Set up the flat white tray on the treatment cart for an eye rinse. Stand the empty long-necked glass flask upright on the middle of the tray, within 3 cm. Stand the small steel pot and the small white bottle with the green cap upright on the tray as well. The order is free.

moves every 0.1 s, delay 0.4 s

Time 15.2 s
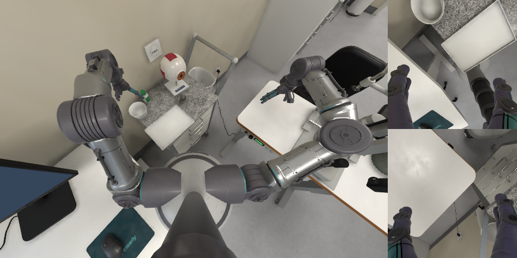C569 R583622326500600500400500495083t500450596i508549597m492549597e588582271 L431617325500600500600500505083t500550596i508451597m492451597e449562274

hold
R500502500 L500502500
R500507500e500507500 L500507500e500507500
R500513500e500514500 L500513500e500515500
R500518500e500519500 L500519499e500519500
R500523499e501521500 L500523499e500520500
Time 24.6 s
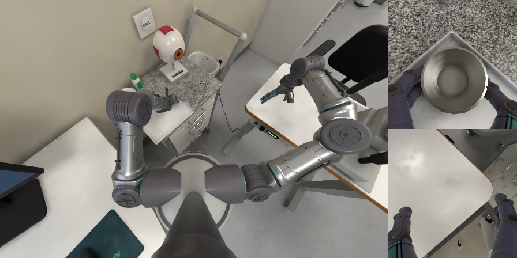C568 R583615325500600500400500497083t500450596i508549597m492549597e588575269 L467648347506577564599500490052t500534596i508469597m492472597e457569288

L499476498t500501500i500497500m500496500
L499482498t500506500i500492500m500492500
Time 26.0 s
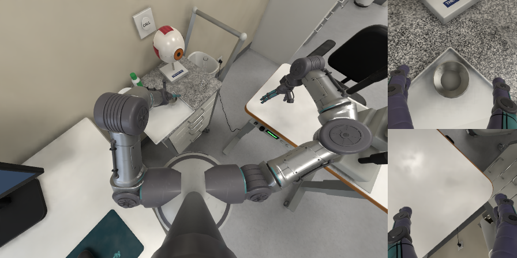C568 R583615325500600500400500497083t500450596i508549597m492549597e588575269 L468633345506577564599500490083t500550596i508451597m492450596e460560279

L528499512508513498500
L529499513509514497500
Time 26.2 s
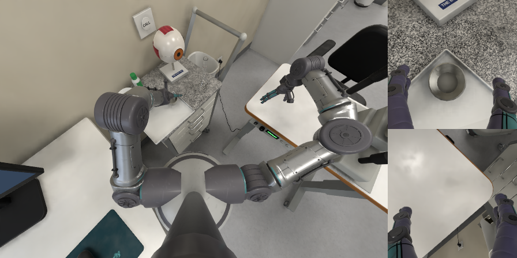C568 R583615325500600500400500497083t500450596i508549597m492549597e588575269 L470633346509575565599500486083t500550596i508451597m492450596e459560280

L530499514509514496500
L529499514508514496500
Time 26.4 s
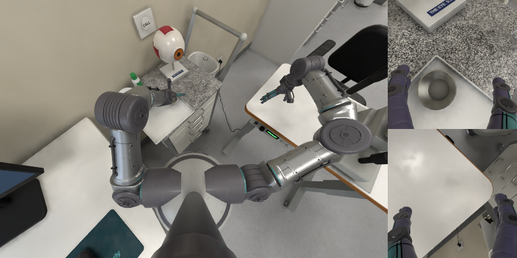C568 R583615325500600500400500497083t500450596i508549597m492549597e588575269 L475633348514572568598500479083t500550596i508451597m492450596e458562282

L529499513508514496500
L527500512507513496500
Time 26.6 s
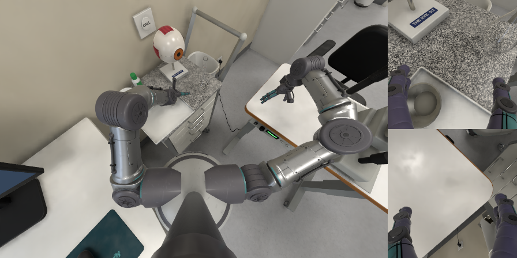C568 R583615325500600500400500497083t500450596i508549597m492549597e588575269 L481632351522567570595500469083t500550596i508451597m492450596e456564284

L522499510506511496500
L517499508505508496500
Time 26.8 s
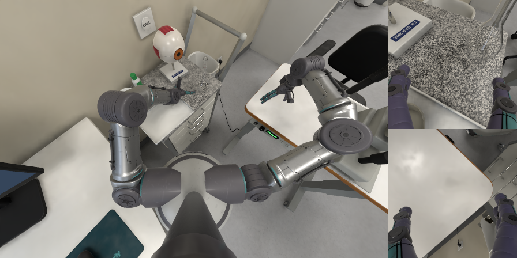C568 R583615325500600500400500497083t500450596i508549597m492549597e588575269 L488632354532562572591500459083t500550596i508451597m492450596e454568288

L511500505503505497500
L506500502502503499500
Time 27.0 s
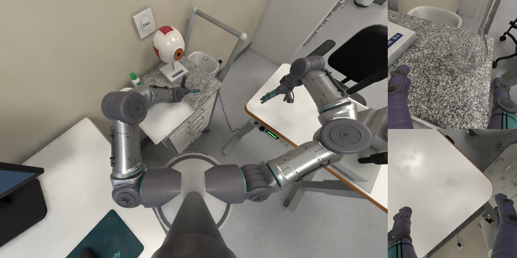C568 R583615325500600500400500497083t500450596i508549597m492549597e588575269 L495632357542556571586500450083t500550596i508451597m492450596e452573291

L503499501501502500500
hold
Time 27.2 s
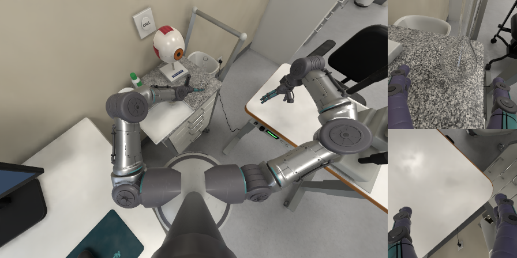C568 R583615325500600500400500497083t500450596i508549597m492549597e588575269 L500632359549552570582500442083t500550596i508451597m492450596e450577294

hold
hold
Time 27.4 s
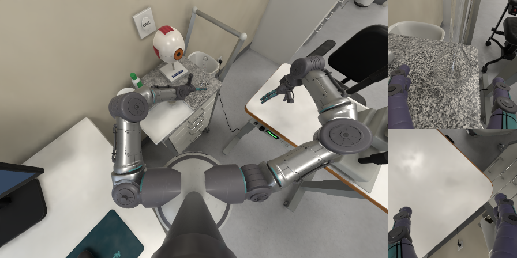C568 R583615325500600500400500497083t500450596i508549597m492549597e588575269 L503632361553549569579500439083t500550596i508451597m492450596e450581295

L501503502
L503507505
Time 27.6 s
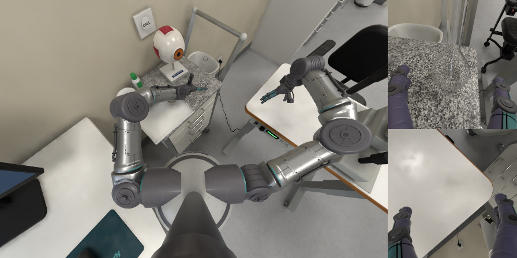C568 R583615325500600500400500497083t500450596i508549597m492549597e588575269 L503632361555548569578500438083t500550596i508451597m492450596e449581296

L506512508
L508517511
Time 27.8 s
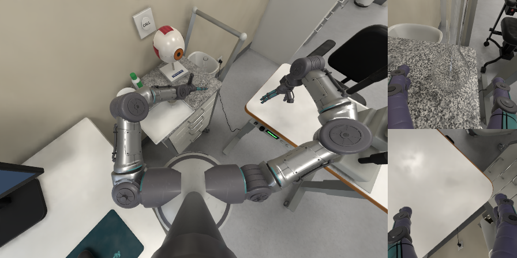C568 R583615325500600500400500497083t500450596i508549597m492549597e588575269 L503632361555548569578500437083t500550596i508451597m492450596e449581296

L510519514500501500500
L510519514t500499499i500502500m500502500
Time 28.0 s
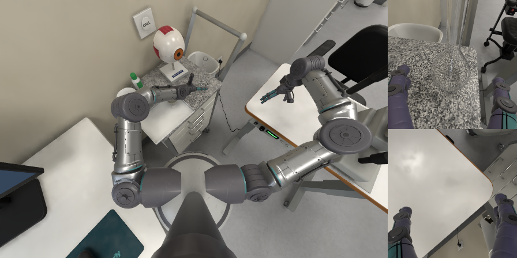C568 R583615325500600500400500497083t500450596i508549597m492549597e588575269 L504633362555548569578500438083t500550596i508451597m492450596e450582296

L508517511t500496501i500503501m500504501
L507513508t500489503i500509503m500509503
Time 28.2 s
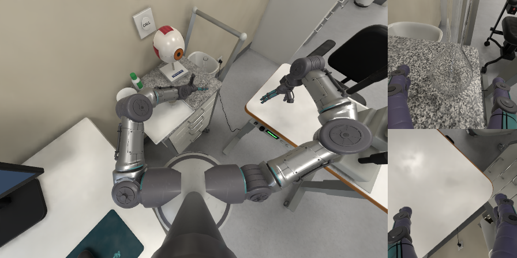C568 R583615325500600500400500497083t500450596i508549597m492549597e588575269 L505636364555548568578500438083t500550596i508451597m492450596e451585297

L504508505t500498501i500502501m500502501
L502504503t500501499i500500499m500500499
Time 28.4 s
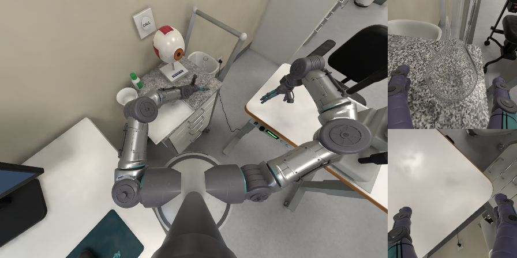C568 R583615325500600500400500497083t500450596i508549597m492549597e588575269 L508640367555548568578500437083t500550596i508451597m492450596e454591299

Lt500501497i500501498m500501498
L501500500500499500500t500496499i500505499m500506499
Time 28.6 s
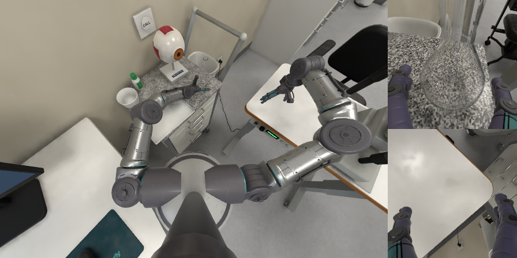C568 R583615325500600500400500497083t500450596i508549597m492549597e588575269 L509644369555548568578500437083t500547597i508453597m492453597e456597300

Lt500491499i500509499m500509499
L500499500t500490500i500510500m500510500
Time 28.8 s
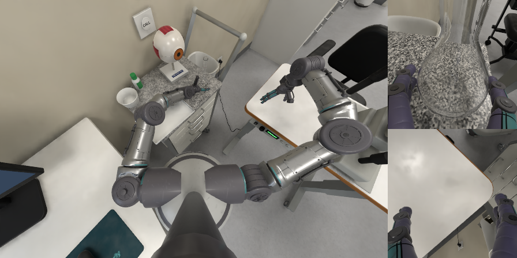C568 R583615325500600500400500497083t500450596i508549597m492549597e588575269 L510645370555548568578500437076t500543598i508456598m492456598e458600300

Lt500496501i500503501m500503501
Lt500489501i500507501m500508501
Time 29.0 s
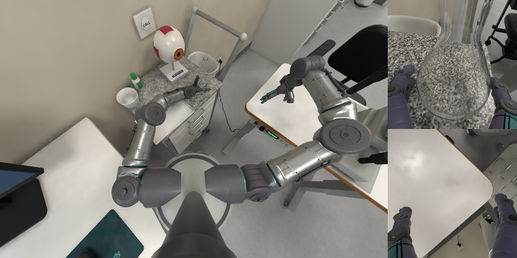C568 R583615325500600500400500497083t500450596i508549597m492549597e588575269 L510646371555548568578500437077t500545596i508457597m492456597e458601300

Lt500480500i500513501m500514501
Lt500479500i500515501m500515501
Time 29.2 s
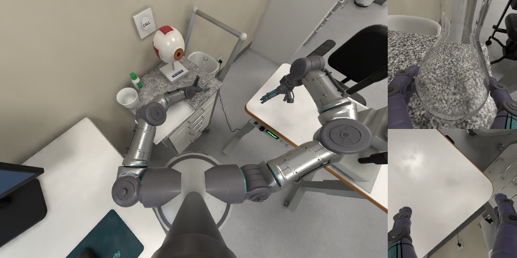C568 R583615325500600500400500497083t500450596i508549597m492549597e588575269 L511646371555548568578500438067t500540596i508462597m492462597e459601300

Lt500478498i500517499m500518499
hold
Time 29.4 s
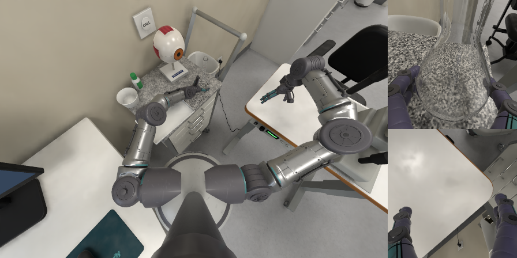C568 R583615325500600500400500497083t500450596i508549597m492549597e588575269 L511646371555548568578500438066t500539596i508462597m492462597e459601300

Li500518499
L499498500
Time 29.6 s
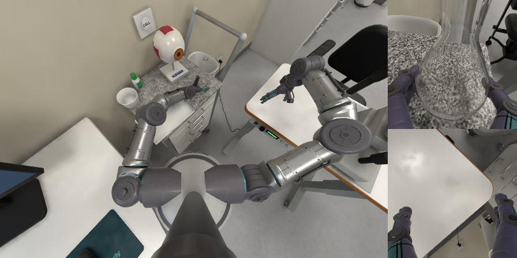C568 R583615325500600500400500497083t500450596i508549597m492549597e588575269 L511646371555548568578500438064t500537597i508463597m492463597e459601300

L499496499
L498493495
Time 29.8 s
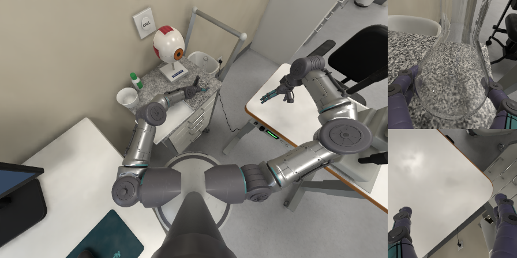C568 R583615325500600500400500497083t500450596i508549597m492549597e588575269 L511646371555548568578500438063t500537597i508463597m492463597e459601300

L496489491500501500500
L493484486500502500500
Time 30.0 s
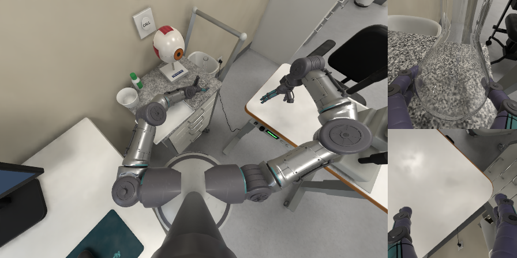C568 R583615325500600500400500497083t500450596i508549597m492549597e588575269 L510646371555548568578500438063t500537596i508463597m492463597e459601300

L489482480500503500500
L485482474500504500500
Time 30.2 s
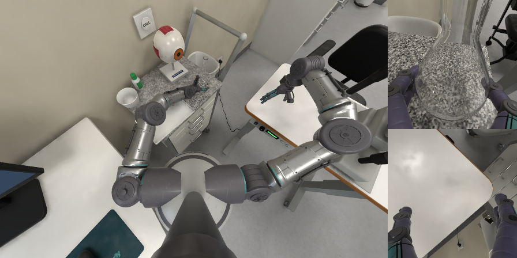C568 R583615325500600500400500497083t500450596i508549597m492549597e588575269 L510645370555548569578500438063t500537596i508463597m492463597e459600300

L481483469500505500500
L477486465500505499500e466475487
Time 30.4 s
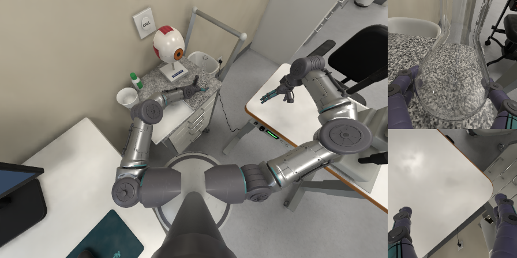C568 R583615325500600500400500497083t500450596i508549597m492549597e588575269 L509642368555548568578500437063t500537596i508463597m492463597e457596300

L473490463500506500500
L470494464500507500500
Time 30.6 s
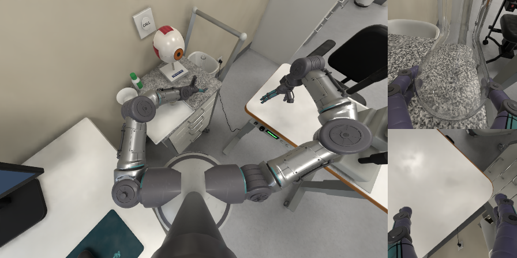C568 R583615325500600500400500497083t500450596i508549597m492549597e588575269 L506638363557548567576500435063t500537596i508463597m492463597e452590299

L467497466500506500500
L464500469500506500500
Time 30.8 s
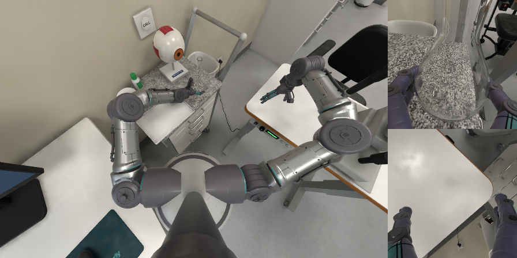C568 R583615325500600500400500497083t500450596i508549597m492549597e588575269 L502634356559548565573500432063t500537596i508463597m492463597e445584297

L462502472499506500500
L460506475499506500500
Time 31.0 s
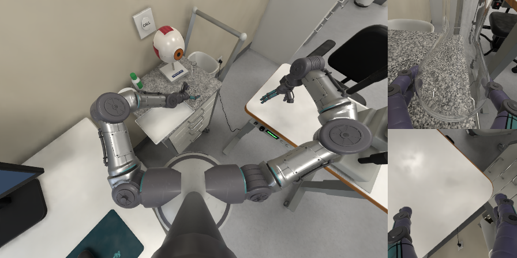C568 R583615325500600500400500497083t500450596i508549597m492549597e588575269 L495633347562548562570500429063t500537596i508463597m492463597e437579293

L460509478500506500500
L463512482500506500500
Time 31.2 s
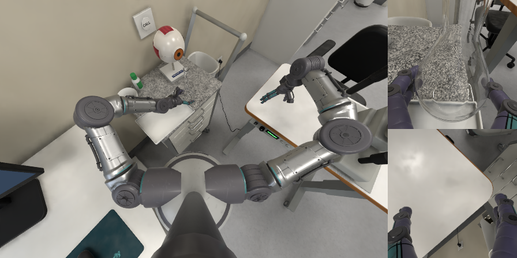C568 R583615325500600500400500497083t500450596i508549597m492549597e588575269 L488632340565548559567500426063t500537596i508463597m492463597e427578289

L468515485500505500500
L474516489500503500500
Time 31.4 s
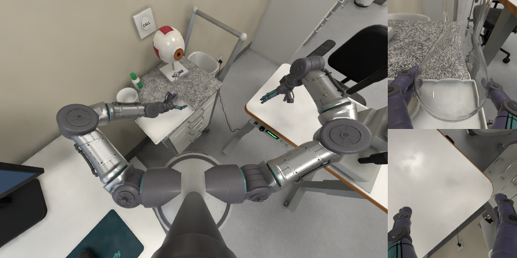C568 R583615325500600500400500497083t500450596i508549597m492549597e588575269 L479633334568548556564500423063t500537596i508463597m492463597e417580283

L480516492500502500500
L487513496500502501500
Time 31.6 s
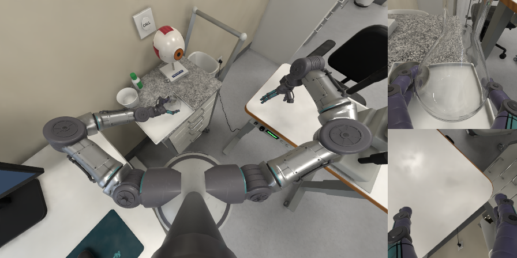C568 R583615325500600500400500497083t500450596i508549597m492549597e588575269 L470635330571547553560500420063t500537596i508463597m492463597e406586276

L492510498
L497506499
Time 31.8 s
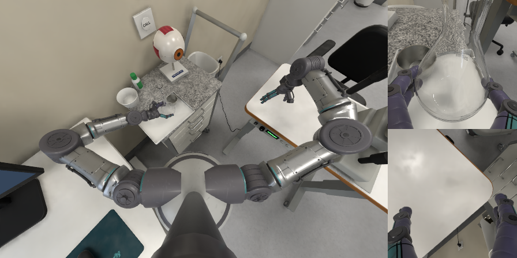C568 R583615325500600500400500497083t500450596i508549597m492549597e588575269 L464639326572547550557500418063t500537596i508463597m492463597e399593270

hold
L500500500
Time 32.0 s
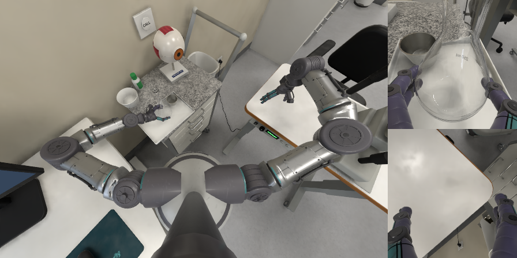C568 R583615325500600500400500497083t500450596i508549597m492549597e588575269 L460642325573548549556500417063t500537596i508463597m492463597e396599265

hold
hold
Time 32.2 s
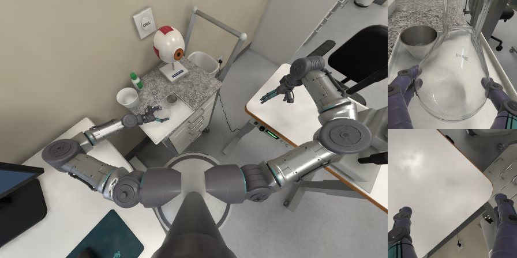C568 R583615325500600500400500497083t500450596i508549597m492549597e588575269 L459644325573548549555500417063t500537596i508463597m492463597e395601264

L500500500t500484499i500513500m500513500
L500500500500499500500t500495500i500504500m500504500
Lt500501500i500499500m500499500
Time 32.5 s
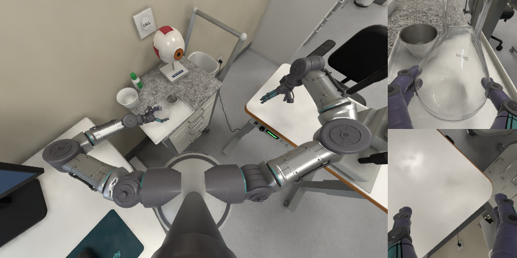C568 R583615325500600500400500497083t500450596i508549597m492549597e588575269 L459645325573548549555500417063t500537596i508463597m492463597e395601264

hold
Li500499500m500499500
L500499499t500500501i500499500
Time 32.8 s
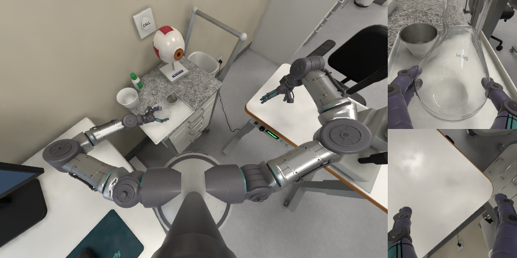C568 R583615325500600500400500497083t500450596i508549597m492549597e588575269 L459645325573548549556500417063t500538596i508463597m492463597e395602264

L498497498t500502500i500497500m500497500
L496494497t500507500i500494500m500494500
L493489495t500509499i500491500m500491500
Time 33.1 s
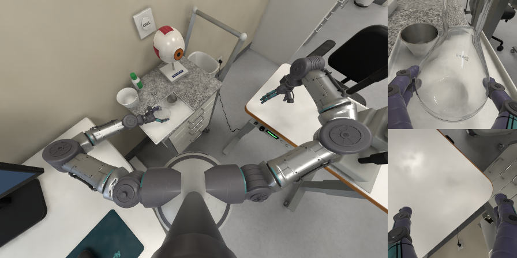C568 R583615325500600500400500497083t500450596i508549597m492549597e588575269 L459645325572548549556500417067t500540596i508462597m492461597e395601264

L489484492t500508500i500492500m500492500
L485479489
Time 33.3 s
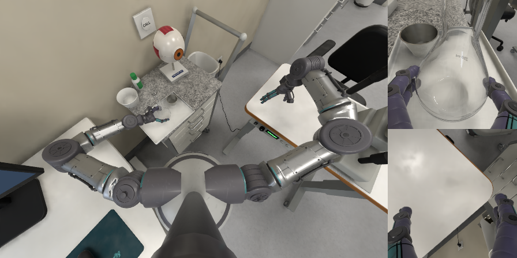C568 R583615325500600500400500497083t500450596i508549597m492549597e588575269 L458644325572548549556500417068t500540596i508461597m492461597e395601264

L483477488t500502500
L484479489
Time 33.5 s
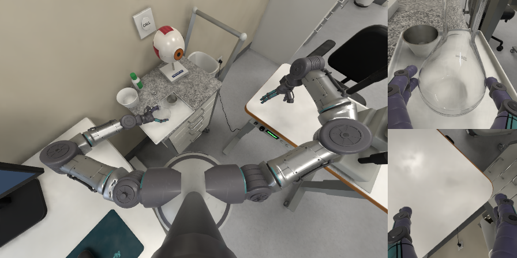C568 R583615325500600500400500497083t500450596i508549597m492549597e588575269 L457643324572548549556500417075t500544596i508457597m492457597e395601263

L487482491
L491487494
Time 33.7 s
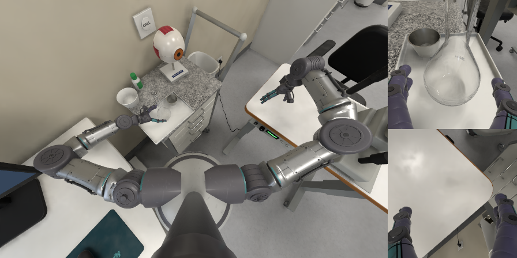C568 R583615325500600500400500497083t500450596i508549597m492549597e588575269 L454639322572548549556500417083t500549596i508451597m492451597e394600259

L495492497
L498496498
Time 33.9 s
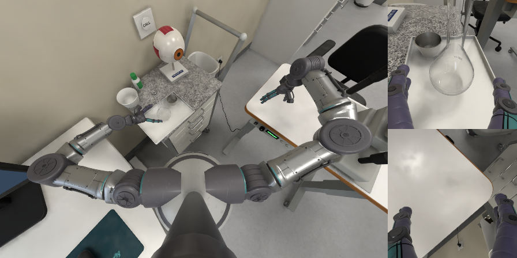C568 R583615325500600500400500497083t500450596i508549597m492549597e588575269 L450634319572548549556501417083t500550596i508451597m492451597e392600253

L499499499
hold
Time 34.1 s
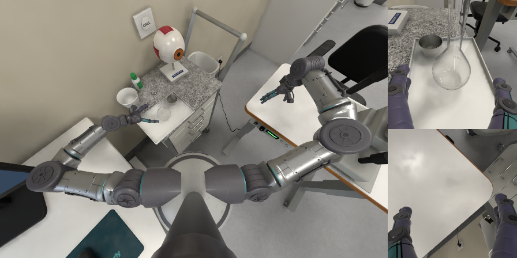C568 R583615325500600500400500497083t500450596i508549597m492549597e588575269 L448630318572548549556500417083t500550596i508451597m492451597e391602248

hold
L498499504500498500500t500496500i500504500m500504500
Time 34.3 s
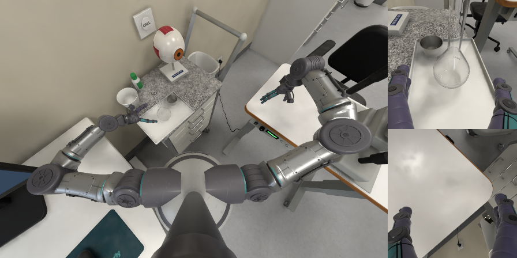C568 R583615325500600500400500497083t500450596i508549597m492549597e588575269 L447629317572548549556500417083t500550596i508451597m492451597e391604247

L495499508499496501500t500495500i500505500m500505500
L491499515498494502500t500495500m500505500
L486499522498491502500t500496500i500504500m500504500
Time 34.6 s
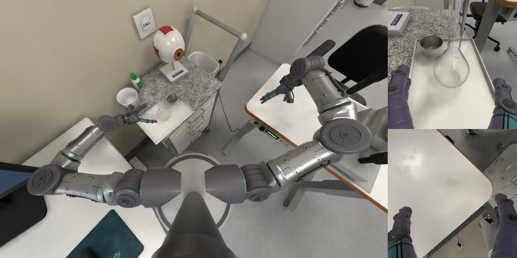C568 R583615325500600500400500497083t500450596i508549597m492549597e588575269 L447629317572548549556500417083t500550596i508451597m492451597e391604246

L481499529497487503500t500496500i500504500m500505500
L477498535496484504500i500504500e506485521
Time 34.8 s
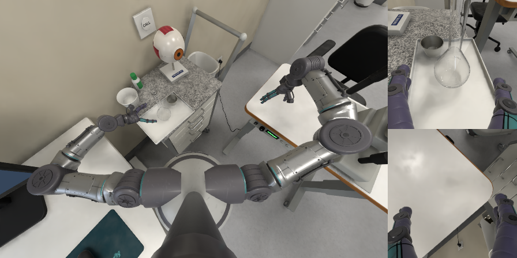C568 R583615325500600500400500497083t500450596i508549597m492549597e588575269 L446629318572548550557500418083t500549596i508451597m492451597e391604247

L475498539496483504500t500497500i500503500
L475498540495482504500t500497501i500503501m500503501
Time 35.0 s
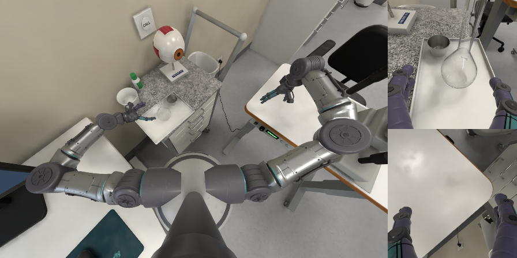C568 R583615325500600500400500497083t500450596i508549597m492549597e588575269 L445629321569550553561500420079t500545596i508455597m492455597e391602248

L475498540495482504500t500501500i500500499m500501500
L475498540495482504500t500499500i500500499
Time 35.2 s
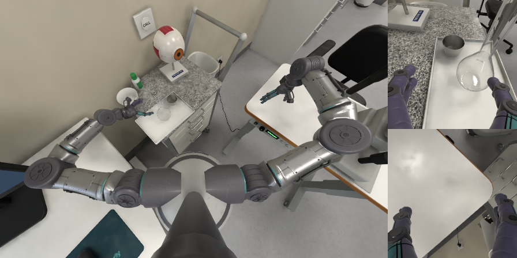C568 R583615325500600500400500497083t500450596i508549597m492549597e588575269 L440629327562553558568500427074t500543596i508458597m492458597e392599252

L475498539495483503500t500492501i500506501m500506501
L476498537495484502500t500500499i500499500m500499500
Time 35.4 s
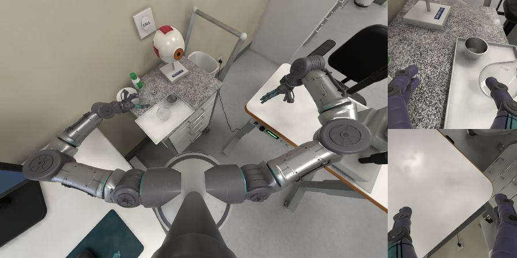C568 R583615325500600500400500497083t500450596i508549597m492549597e588575269 L435628336553556563577500436070t500541596i508460597m492460597e394595257

L480498532496486502500t500501499i500499500
L484498526497488502500m500497499
